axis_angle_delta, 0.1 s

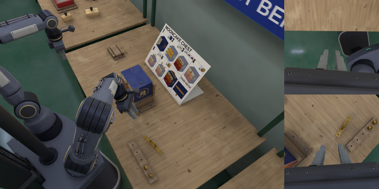R 384 -216 146, 11 -49 -87, -85 -50 17, 32. L 363 269 260, 0 0 -100, -42 -91 0, 16. Base. Camera 27 -556 1023, 44 36 -82, 64 -77 0

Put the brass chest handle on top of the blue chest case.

right position: -0.5 -2.8 -0.8; rotation: 0.59 -0.08 -0.80 10.0
left rotation: 0.96 0.29 0.00 0.1
